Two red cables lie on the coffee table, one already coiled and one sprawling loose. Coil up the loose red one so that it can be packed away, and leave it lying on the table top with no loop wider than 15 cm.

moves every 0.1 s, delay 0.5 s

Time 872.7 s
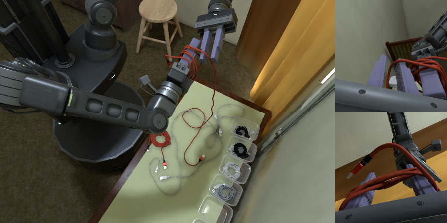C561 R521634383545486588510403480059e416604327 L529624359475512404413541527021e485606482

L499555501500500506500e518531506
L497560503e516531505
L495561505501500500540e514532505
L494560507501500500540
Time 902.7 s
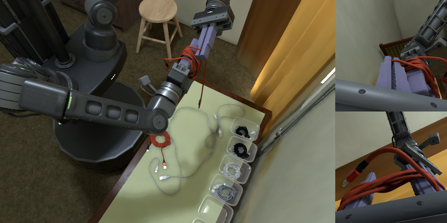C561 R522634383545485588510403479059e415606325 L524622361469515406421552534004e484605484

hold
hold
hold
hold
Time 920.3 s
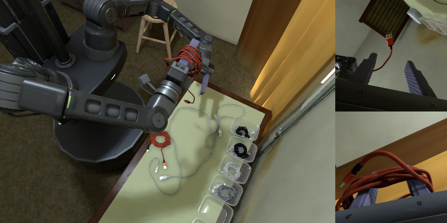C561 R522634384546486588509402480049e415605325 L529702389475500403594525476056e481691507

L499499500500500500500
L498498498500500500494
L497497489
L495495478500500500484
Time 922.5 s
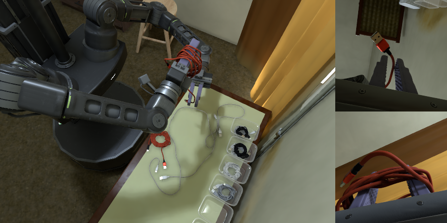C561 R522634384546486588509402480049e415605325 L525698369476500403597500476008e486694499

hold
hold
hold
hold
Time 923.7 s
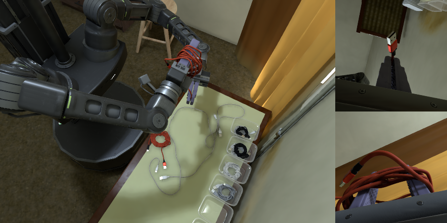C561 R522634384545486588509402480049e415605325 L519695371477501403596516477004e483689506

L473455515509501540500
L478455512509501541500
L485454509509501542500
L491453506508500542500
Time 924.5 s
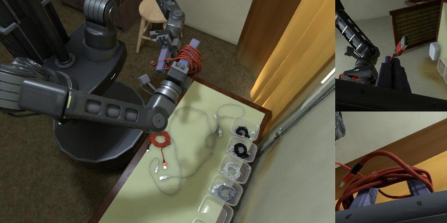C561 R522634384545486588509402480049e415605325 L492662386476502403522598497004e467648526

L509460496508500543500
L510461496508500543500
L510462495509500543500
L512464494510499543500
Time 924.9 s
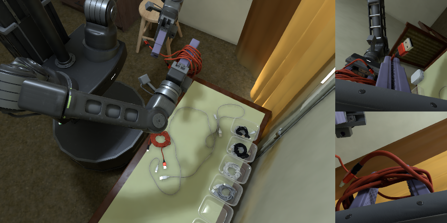C561 R522634384545486588509402480049e415605325 L490643387475502403458590513004e460627523

L516469492510499542500
L520475490509500542500
L523479487509500543500
L524481487510499543500e505474461
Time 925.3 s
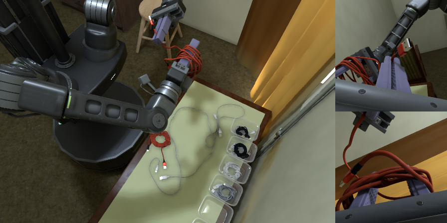C561 R522634384545486588509402480049e415605325 L494627385475501403412541523004e457611514

L524487486510499540500e505476458
L523491486508499537500e513489470
L525494486508499535500e525506489
L527501485508500533500
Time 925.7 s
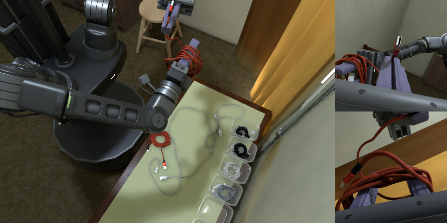C561 R522634384546486588509402480049e415605325 L502615381474500403406476525004e458599501

L528508483508500532500
L529516480508499532500
L528521478508498531500
L522521481507499524500
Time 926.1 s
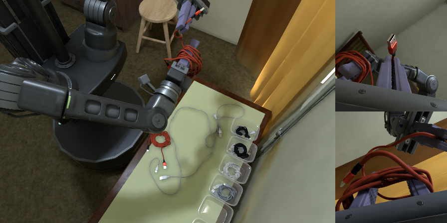C561 R521634384546486588509402480049e415605325 L513610375475499403438424517004e464594489

L515517487505499516500
L508510493503499509500
hold
hold
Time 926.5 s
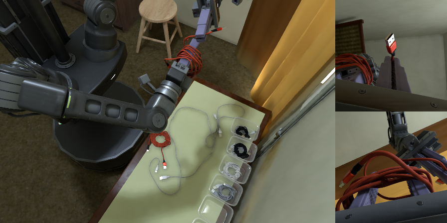C561 R522634384546487588509402480049e415605325 L526615367475499403482402506004e481604486

hold
hold
R499500500500500500514 L497504494500500499500
L495508487
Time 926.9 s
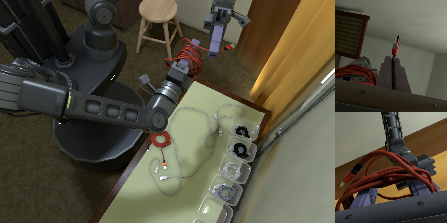C561 R522634384546486588509402480049e415605325 L532621362476499403504400500004e486608484

R499499500 L495509485500500499500
L495508487
L497505492500499499500
hold
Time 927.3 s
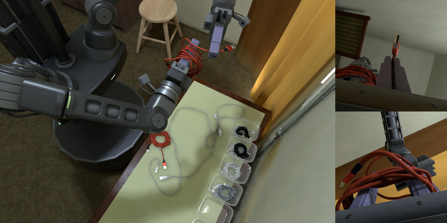C561 R522634384546486588509402480049e415605325 L532621362476500403503400500004e486608483

hold
L499499499
hold
hold
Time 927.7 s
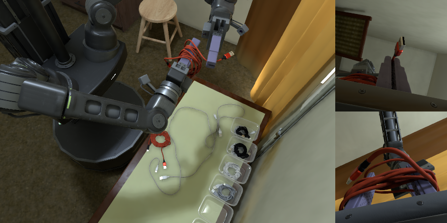C561 R522634383546486588510403480060e415605325 L530625356475500403502400500004e489610482

hold
L499499500
hold
hold
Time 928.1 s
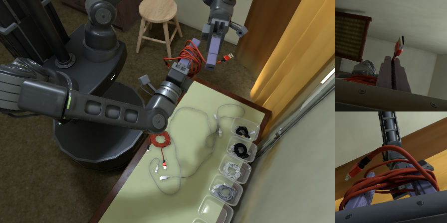C561 R522634383546486588510403479060e415606325 L530625356476500403502400500004e489610482

hold
L499499500500500500540
hold
hold
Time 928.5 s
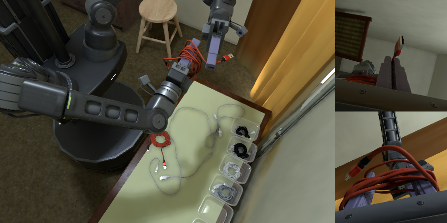C561 R522634383546486588510403479060e415606325 L530625356476500403502400500004e488610482

hold
hold
hold
hold
hold
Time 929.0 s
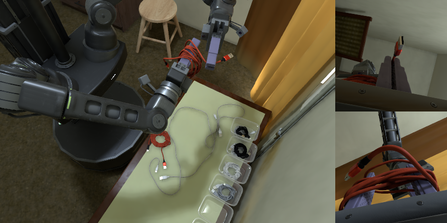C561 R522634384546486588510403480060e415605325 L530625356476500403502400500009e488610482

hold
hold
L501502498
L507508494
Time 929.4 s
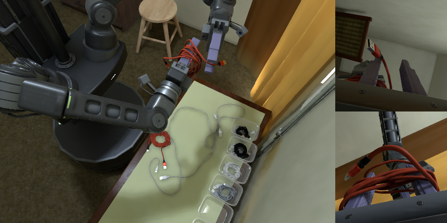C561 R522634384546486588509402480060e415605325 L530625356476500403502400500044e488610482

L514515491500500499500
L518520490
L518522490500500499500
L517523492500500498500
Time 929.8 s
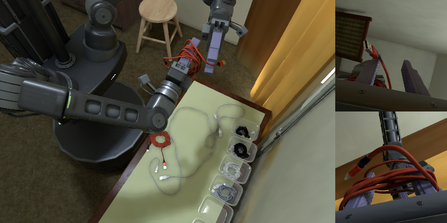C561 R521634384546486588509402480061e415605325 L530626355476500403502400500044e489610482

L518523495499500497500
L518522499499499495500
L519518506499499493500
L523512517497500489500
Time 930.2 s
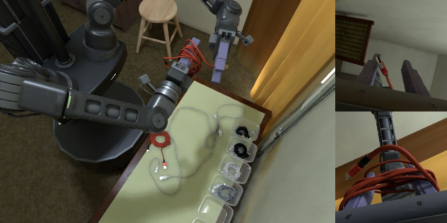C561 R522634384546486588510402480061e415605325 L538634351475500403501400500044e496618477

L525508527496500486500
L524503535496500483500
L521498541496500481500e501511512
L516494546495500481500
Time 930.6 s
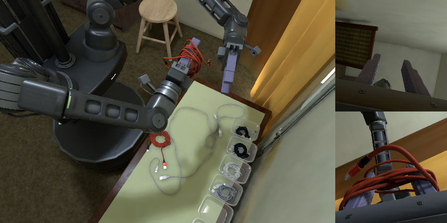C561 R522634384546486588509402480061e415605325 L546644351476500403493400501044e502626473

L511491548495500481500
L509490546495500481500
L508491541495500483500
L506493532497500487500
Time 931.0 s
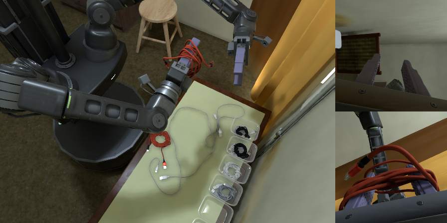C561 R522634384546486588509402480061e415605325 L557646365475501403469405507044e503631476

L503495520498501491500
L500497508
hold
hold
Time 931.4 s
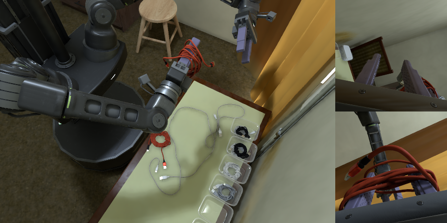C561 R522634384546486588509402480061e415605325 L563643386476500403444419514044e501632484

hold
hold
hold
hold
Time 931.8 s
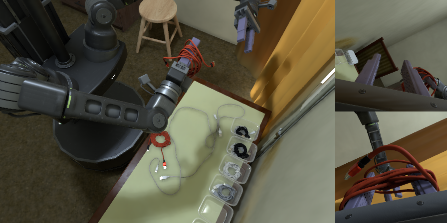C561 R522634384546486588510402480061e415605325 L564642391475500403437424516044e501633485

R494503491499503499500
R489507480497506498500
R484511468496509498500
R480514460495512498500
R477517454494513498500
R476517452493514498500 L498498500
R476518451493514497500
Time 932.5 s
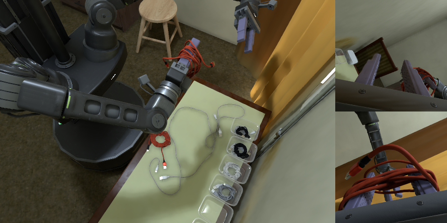C561 R520635381548487587508402481061e411604324 L564642391475500403438423516044e501633484

R476519452493514497500
R477523454494513499500
R478528457495511501500
R480534460496509504500
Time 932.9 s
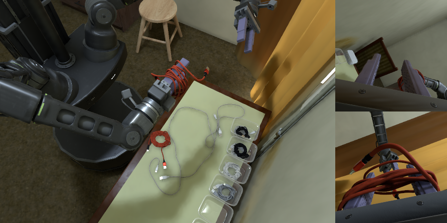C561 R512642363563492577502401488061e398599324 L564642391475500403438423516044e501633484

R481538462497508505500
R481540463498507505500
R480540463497507506500
R480540463497507506500
